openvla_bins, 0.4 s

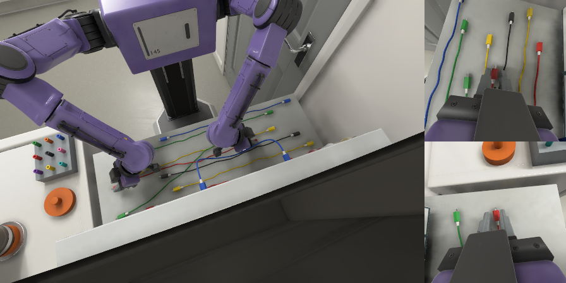R -331 151 738, -58 53 62, -42 -84 33, 22. L 153 -5 801, 60 8 79, 33 88 -34, 22. Base. Camera 776, 0 -37 -93

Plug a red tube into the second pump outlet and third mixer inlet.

128 131 134 128 128 128 61 127 130 134 128 128 128 61 128 128 128
